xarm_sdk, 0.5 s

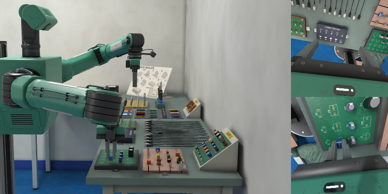R 389 -127 47, -1 -1 -100, 100 -3 -1, 14. L 482 281 292, 0 0 -100, 0 -100 0, 110. Camera 487 -1586 503, 3 99 -15, 100 -2 1
right.set_servo_cartesian([389.4, -127.5, 46.9, -179.5, 0.6, 88.5])
right.set_gripper_position(108)
left.set_servo_cartesian([481.7, 280.9, 291.5, 180.0, 0.1, 0.0])
left.set_gripper_position(850)

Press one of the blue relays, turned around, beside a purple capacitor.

right.set_servo_cartesian([389.9, -128.0, 35.3, -180.0, 0.7, 88.5])
right.set_gripper_position(0)
left.set_servo_cartesian([481.7, 281.0, 291.5, 180.0, 0.0, 0.0])
